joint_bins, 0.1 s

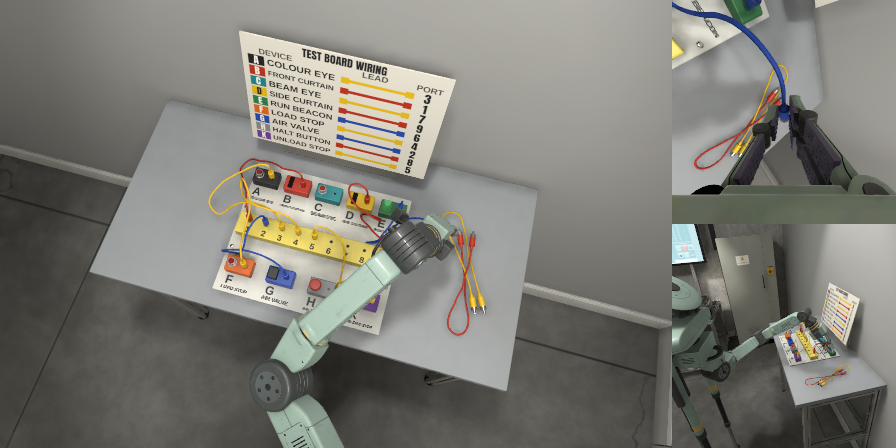R joints -60 86 58 92 97 86 -101, 850 120 1003, 55 -24 -80, 78 -22 59, 13. Torso joints 600. Base. Camera 437 179 2020, 31 15 -94, 42 -91 -1

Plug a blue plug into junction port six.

117 126 126 133 128 125 163 17 128 128 128 128
